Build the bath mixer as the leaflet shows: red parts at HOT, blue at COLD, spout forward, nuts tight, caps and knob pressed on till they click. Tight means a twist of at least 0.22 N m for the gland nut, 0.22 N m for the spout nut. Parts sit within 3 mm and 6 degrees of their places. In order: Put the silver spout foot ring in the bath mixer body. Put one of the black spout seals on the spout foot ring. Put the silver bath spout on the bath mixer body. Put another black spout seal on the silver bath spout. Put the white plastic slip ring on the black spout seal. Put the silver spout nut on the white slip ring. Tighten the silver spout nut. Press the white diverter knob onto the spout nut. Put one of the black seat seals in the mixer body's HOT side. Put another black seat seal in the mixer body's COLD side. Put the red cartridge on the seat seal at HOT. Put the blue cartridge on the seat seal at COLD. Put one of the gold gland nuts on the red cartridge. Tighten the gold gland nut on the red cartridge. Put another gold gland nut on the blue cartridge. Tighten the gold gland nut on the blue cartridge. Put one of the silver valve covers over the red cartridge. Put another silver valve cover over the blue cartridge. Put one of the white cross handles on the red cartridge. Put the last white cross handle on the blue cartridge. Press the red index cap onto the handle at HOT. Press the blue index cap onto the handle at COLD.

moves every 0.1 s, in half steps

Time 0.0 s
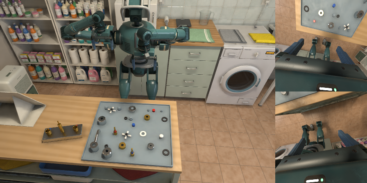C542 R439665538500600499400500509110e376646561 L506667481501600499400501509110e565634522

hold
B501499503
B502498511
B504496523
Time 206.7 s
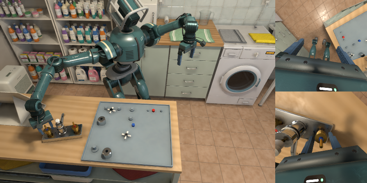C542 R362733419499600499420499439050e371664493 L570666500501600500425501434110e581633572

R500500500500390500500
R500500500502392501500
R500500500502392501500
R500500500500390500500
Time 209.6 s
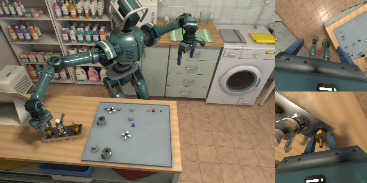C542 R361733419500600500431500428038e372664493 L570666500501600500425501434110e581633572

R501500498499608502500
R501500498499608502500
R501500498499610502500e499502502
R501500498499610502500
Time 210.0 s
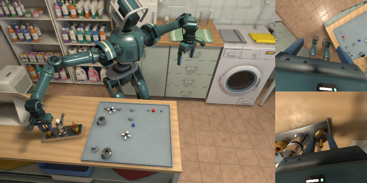C542 R361733419500600500400500502038e372663493 L570667500501600500425501434110e581633572

R501500498499610502500
R500500500499608502500
R500500500499608502500
R500500500500610500500
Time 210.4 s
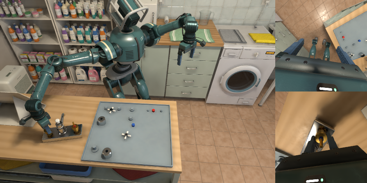C542 R362733419500600499433500574038e372662493 L570666500501600500425501434110e581633572

R500500500500608500500
R500500500500608500500
R500500500500610500500
R500500500500610500500
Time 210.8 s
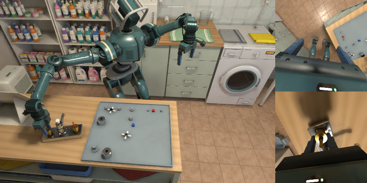C542 R362733419500600499499501600038e372661492 L570666500501600500425501434110e581633572

R500500500500608500500
R500500500500608500500
R500500500500610500500
R500500500500610500500e500500500
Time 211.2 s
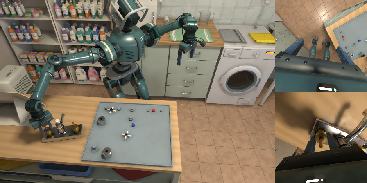C542 R362733419500600499579501561038e373660492 L570666500501600500425501434110e581633572

R500500500500602500500
R500500500500564500500
hold
hold
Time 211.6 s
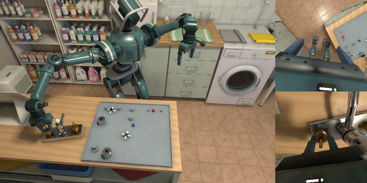C542 R361733419500600500599500517038e373660492 L570667500501600500425501434110e581633572

R500500500500500500500
R500500500500500500514
R500500500500500500512
hold
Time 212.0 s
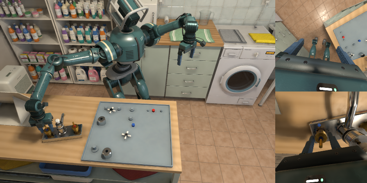C542 R362733419500600500599500517050e373660492 L570667500501600500425501434110e581633572

hold
R500500500500492500500
R500500500500452500500
R500500500500410500500
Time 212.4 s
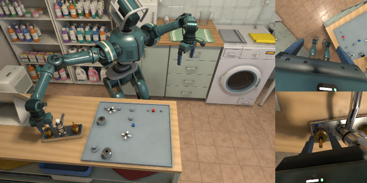C542 R361733419500600499595501531050e373660492 L570667500501600500425501434110e581633572

R500500500500390500500
R500500500500388500500
R500500500500388500500
R500500500500386500500
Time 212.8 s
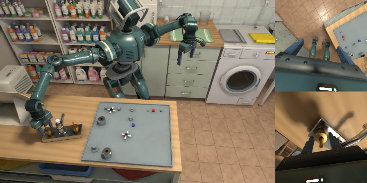C542 R361733419500600499550501587050e372661492 L570667500501600500425501434110e581633572

R500500500500386500500
R500500500500388500500
R500500500502388501500
R500500500502386501500
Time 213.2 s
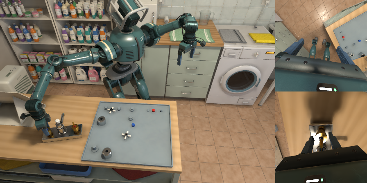C542 R361733419499600499457500590050e372662492 L570666500501600500425501434110e581633572

R500500500500386500500
R500500500500388500500
R500500500500386500500
R500502500503386500500
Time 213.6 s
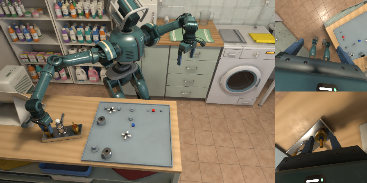C542 R362733419499600499404500526050e372662493 L570666500501600500425501434110e581633572

R500500500502388501500
R500500500500386500500e496510505
R500500500500386500500
R500500500500388500500
